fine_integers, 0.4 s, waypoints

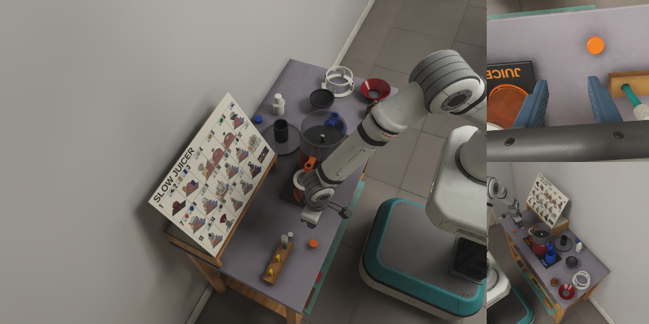R 462 335 122, 0 -1 -100, 4 100 -1, 42. Camera 349 774 1177, 33 -43 -84, -89 -45 -12
46154,33509,12171,588,31383,-199,4244

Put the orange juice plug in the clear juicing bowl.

44340,37903,5208,582,31377,-121,4244
